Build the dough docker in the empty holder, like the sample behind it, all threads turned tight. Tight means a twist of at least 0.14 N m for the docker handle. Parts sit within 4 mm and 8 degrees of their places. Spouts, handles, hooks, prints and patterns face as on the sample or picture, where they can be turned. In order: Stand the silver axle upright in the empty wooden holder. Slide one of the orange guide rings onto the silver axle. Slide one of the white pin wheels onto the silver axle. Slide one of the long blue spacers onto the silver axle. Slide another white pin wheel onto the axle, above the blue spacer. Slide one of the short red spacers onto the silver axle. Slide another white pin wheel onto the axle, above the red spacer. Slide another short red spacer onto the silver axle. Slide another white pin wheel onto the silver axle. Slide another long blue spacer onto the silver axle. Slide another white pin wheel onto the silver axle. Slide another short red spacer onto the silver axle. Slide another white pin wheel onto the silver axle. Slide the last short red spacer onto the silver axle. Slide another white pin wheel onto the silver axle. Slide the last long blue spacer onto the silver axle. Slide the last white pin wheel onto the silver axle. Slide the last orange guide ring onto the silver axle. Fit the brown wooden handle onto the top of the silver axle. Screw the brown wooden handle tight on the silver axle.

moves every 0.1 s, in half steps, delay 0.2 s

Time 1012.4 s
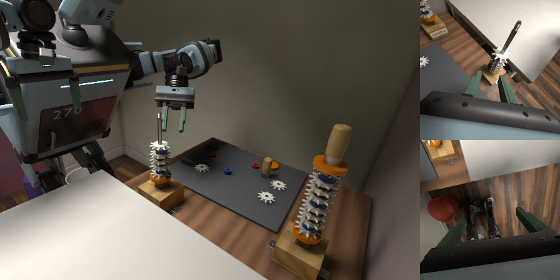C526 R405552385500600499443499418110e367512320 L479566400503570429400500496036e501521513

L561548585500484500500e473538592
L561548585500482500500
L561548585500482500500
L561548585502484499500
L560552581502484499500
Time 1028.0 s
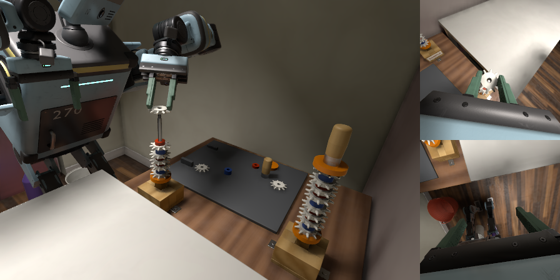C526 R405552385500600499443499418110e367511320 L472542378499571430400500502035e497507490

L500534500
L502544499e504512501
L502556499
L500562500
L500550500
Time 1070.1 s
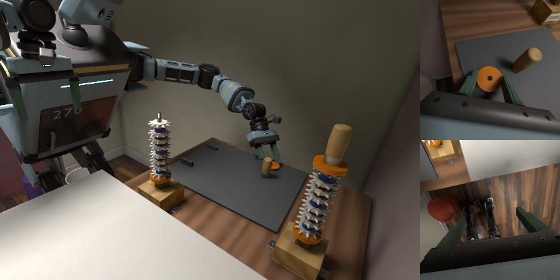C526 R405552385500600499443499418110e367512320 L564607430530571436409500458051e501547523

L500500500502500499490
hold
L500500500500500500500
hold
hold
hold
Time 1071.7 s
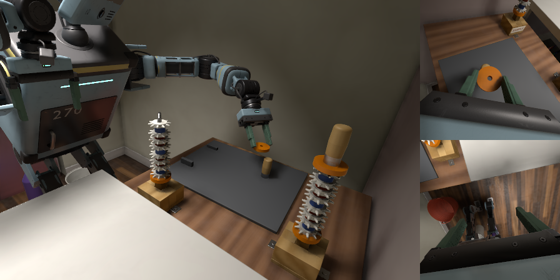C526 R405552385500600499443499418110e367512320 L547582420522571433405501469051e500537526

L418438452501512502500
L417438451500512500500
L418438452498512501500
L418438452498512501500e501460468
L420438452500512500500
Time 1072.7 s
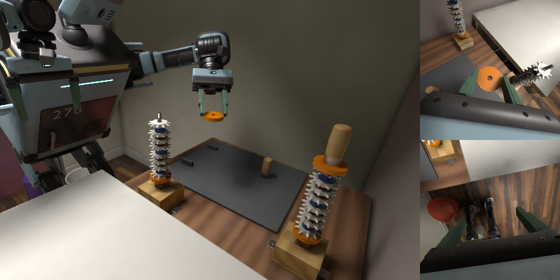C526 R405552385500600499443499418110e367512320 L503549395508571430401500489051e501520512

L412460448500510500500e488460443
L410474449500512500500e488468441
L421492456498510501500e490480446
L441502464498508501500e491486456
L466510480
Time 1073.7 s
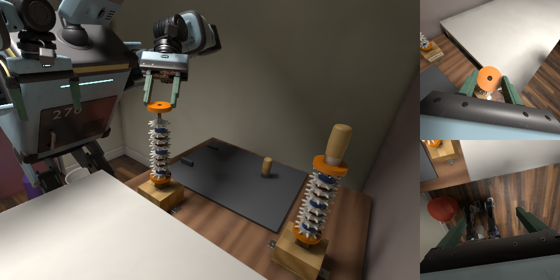C526 R405552385500600499443499418110e367512320 L472541378499570429400500502051e497508490

hold
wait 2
L499504503
L497508503
L499514503
L501518502
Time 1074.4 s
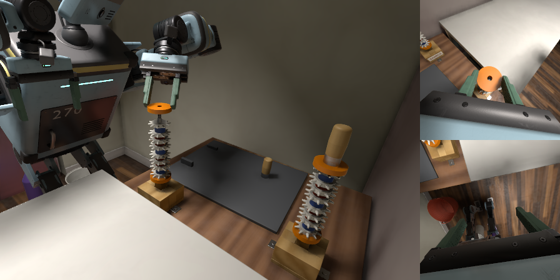C526 R405552385500600499443499418110e367512320 L472542378499570429400500502051e497508491

L501522502
L500522500
L500520500
L500518500502500499515
L500510500
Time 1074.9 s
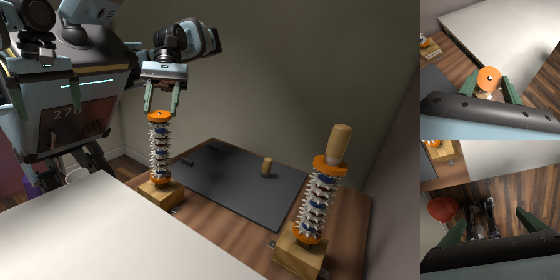C526 R405552385500600499443499418110e367512320 L472547379499570429400500502051e498511491

L498504501500500500500
hold
hold
hold
L501496515
L503490533
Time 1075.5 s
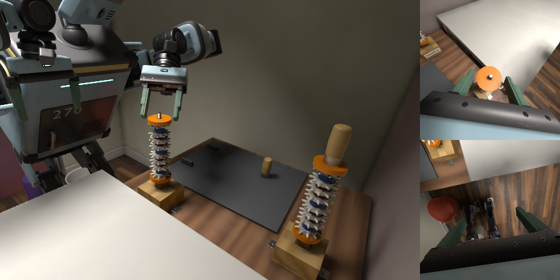C526 R405552385500600499443499418110e367512320 L472549379499571429400500502066e498512491

L512486559503496501500
L529488577506492500482e499492575
L560504568515484501500
L589522547522476503500
L602532532525472504500
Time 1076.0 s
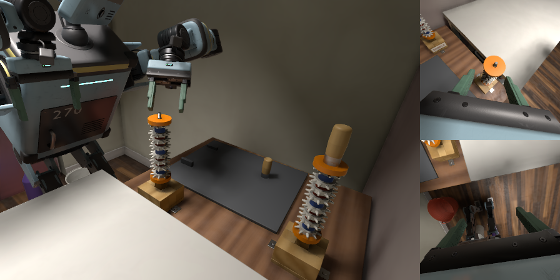C526 R405552385500600499443499418110e367512320 L475546390501572431400500499062e499511502

L605536529525470504500
L605534529525470504500e500500489
L604534530525470506500e500498483
L605532529524470509500e501500478
L605534529522470509500e503508473
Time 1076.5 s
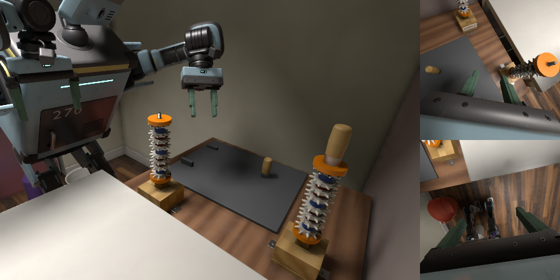C526 R405552385500600499443499418110e367512320 L502554400513585450403500474048e499512505

L604534531522470509500
L604532531523470511500
L604532530521470512500
L601534528519470512500
L588538527517474513500
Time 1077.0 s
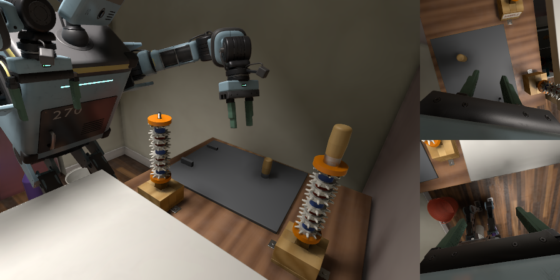C526 R405552385500600499443499418110e367512320 L530563408516595474414500448048e500514497

L576540522515476514500
L556548514515476512500
L537562508513476512500
L521566505512478511500
L510552503509484507500
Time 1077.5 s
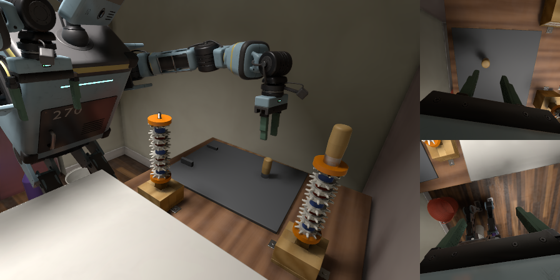C526 R405552385500600499443499418110e367512320 L552573414507599492430499429048e499523478

L503532501506492504500
L500516500503496501500
L502510499501498502500
hold
L500504500500498500500
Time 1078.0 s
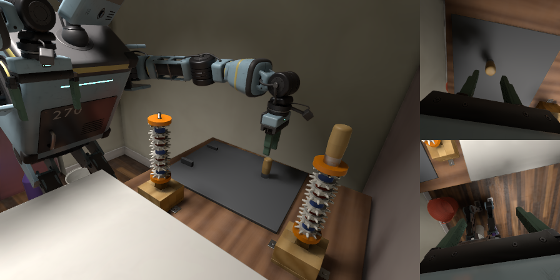C526 R405552385500600499443499418110e367512320 L554585415501600500439500421048e496531466

hold
hold
hold
L502514499
L503532501
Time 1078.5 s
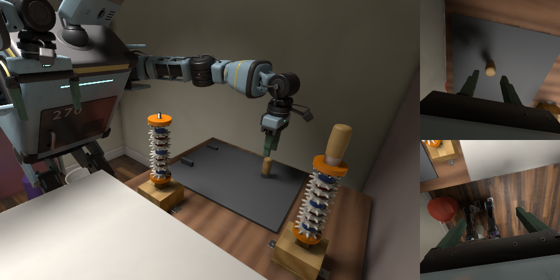C526 R405552385500600499443499418110e367512320 L554586415500600500440500420048e495532465

L503548501
L503552501
L499546498
L499532498
L500520500
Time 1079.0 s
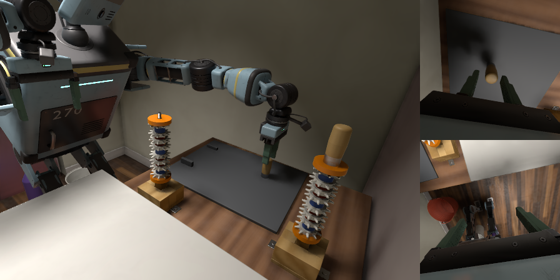C526 R405552385500600499443499418110e367512320 L555595415500600500440500420048e496537465

L502510499
hold
L500502500
hold
L500500500500500500460
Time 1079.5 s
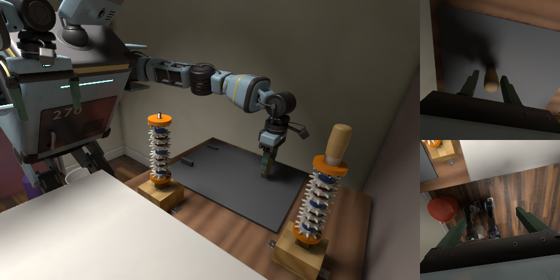C526 R405552385500600499443499418110e367512320 L555600415500600500440500420048e495540464

L500500500500500500460
L500500500500500500460
L500500500500500500468
hold
hold
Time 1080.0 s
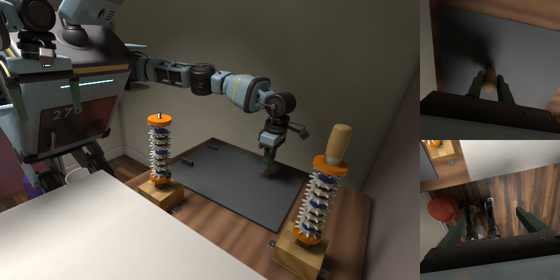C526 R405552385500600499443499418110e367512320 L555600415500600500440500420029e495540464

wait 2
L500486500500496500500
L498468501500492500500
L496442499500482500500
L489420498500474500500
L471410489501468502500
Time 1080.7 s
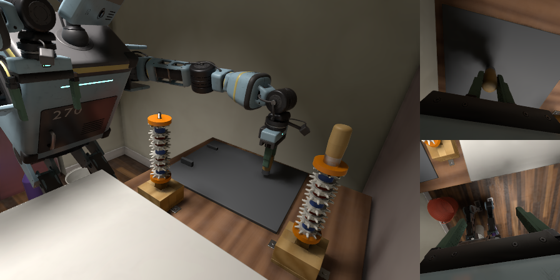C526 R405552385500600499443499418110e367512320 L555596415500600500444500417028e496538465

L453412480501466502500
L440418472500466500500
L432424469500466500500e495440521
L430426469501466502500
L430428469501466502500
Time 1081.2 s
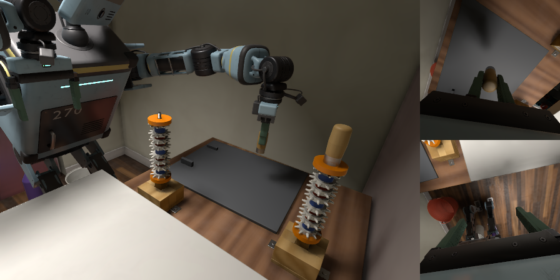C526 R405552385500600499443499418110e367512320 L544573410501600500471500404028e497524471

L429428467501466502500
L429426467500466500500
L429426467500466500500
L430426469501466502500
L430428469501466502500
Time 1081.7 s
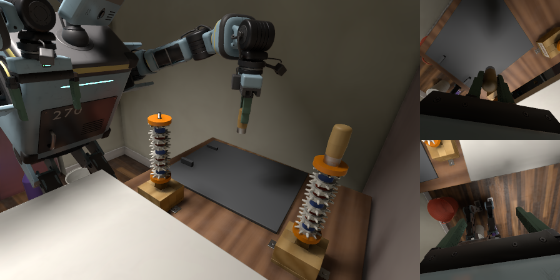C526 R405552385500600499443499418110e367512320 L525553402501600500502500400028e493510472

L429428467498468501500
L427430468500468500500
L426434469500466500500
L420442464501464502500
L417452461501466502500
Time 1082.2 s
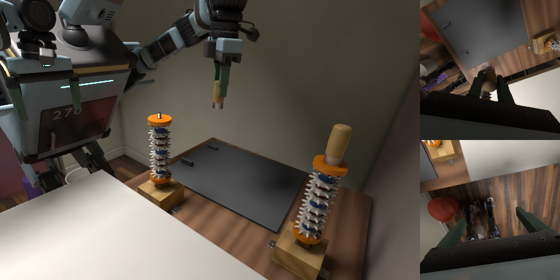C526 R405552385500600499443499418110e367512320 L508536395500600500529500404028e485499466

L412466459500466500500
L409478458500466500500e454472472
L412486461500470500500
L427492466500474500500
L452500479501484502500
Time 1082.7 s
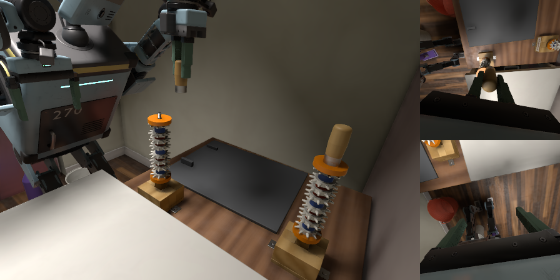C526 R405552385500600499443499418110e367512320 L482524384501600500561500421028e473491458

L477504489499492503500
L492506496
L497504499500498500500
L497502499
hold
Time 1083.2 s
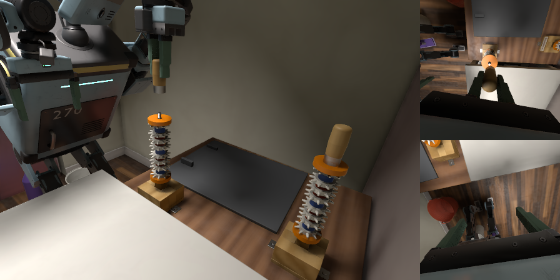C526 R405552385500600499443499418110e367512320 L473524380500600500569500428028e468489454

hold
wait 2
L498512501
L499524503
L499536504
L501542504
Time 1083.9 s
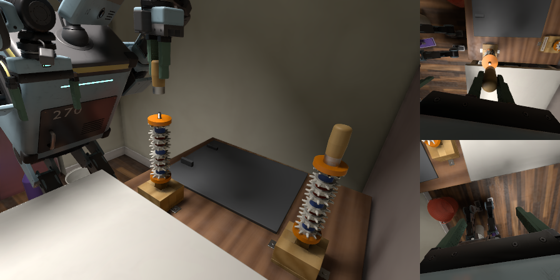C526 R405552385500600499443499418110e367512320 L472525379500600500569500428028e468489454

L501536502
L500524500
L500512500
L500508500
hold
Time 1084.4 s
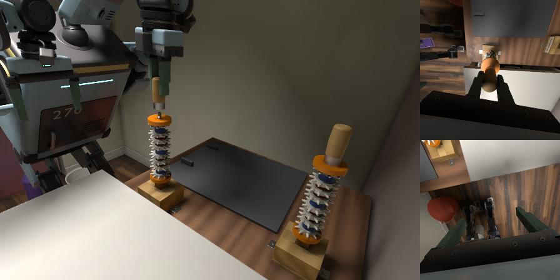C526 R405552385500600499443499418110e367512320 L472534380500600500569500428028e472491456

L500502500
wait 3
L500500500
L500504500
L500508500
L500510500
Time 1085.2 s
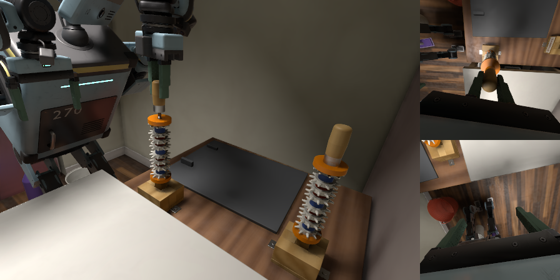C526 R405552385500600499443499418110e367512320 L472536380500600500569500428028e472492457

L500508500
L500508500
L500510500
L500510500
L500500500
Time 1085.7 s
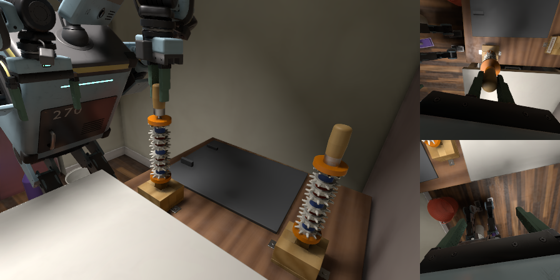C526 R405552385500600499443499418110e367512320 L472538380500600500569500428028e473492457

hold
hold
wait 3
L500500500500508500500
L500500500500544500500
L500500500499582498500
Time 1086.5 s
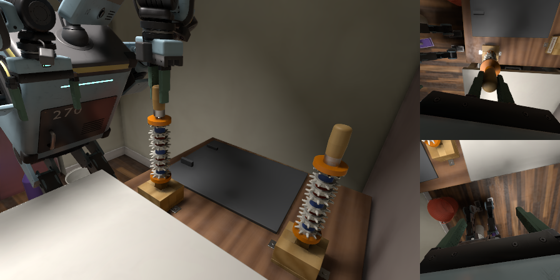C526 R405552385500600499443499418110e367512320 L472538380500600500569500428028e473493457

L502500499497600499500
L502500499498604501500
L500500500498606501500
L500500500498606501500
L500500500498604501500
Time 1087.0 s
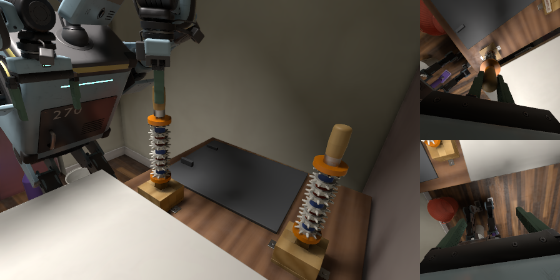C526 R405552385500600499443499418110e367512320 L472538380500600500517500401028e476496456

L499500498500604500500
L497500499500606500500e504510499
L498500501498606501500
L500500500499606503500
L500500500499606503500
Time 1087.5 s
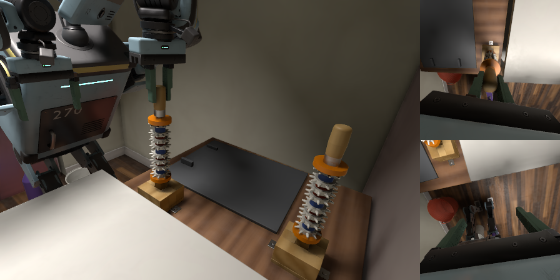C526 R405552385500600499443499418110e367512320 L472538380501600500421501439028e478500455

L498500501499606503500
L498500501501604502500
L498500501501604502500
L498500501501606502500
L498500501501606502500
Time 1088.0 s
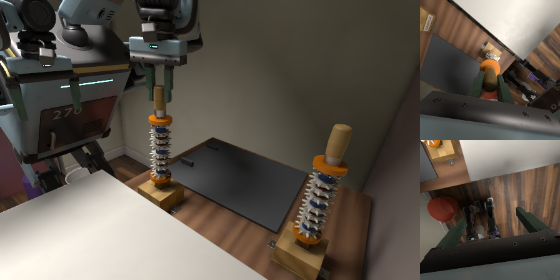C526 R405552385500600499443499418110e367512320 L473538380501600500402501522028e480505454

L498500501501606502500e499502498
L498500501501606502500e496490501
L501500502502604499500
L501500502502604499500
L501500502502606499500e499504496
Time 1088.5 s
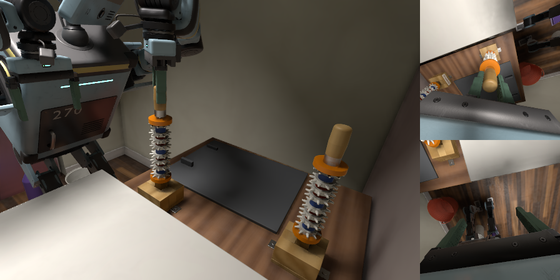C526 R405552385500600499443499418110e367512320 L472538380500600499463501593028e481506454

L501500502502606499500e494490502
L501500502502606499500
L500502500502606499500
L500502500501598497500
L500500500502562499500
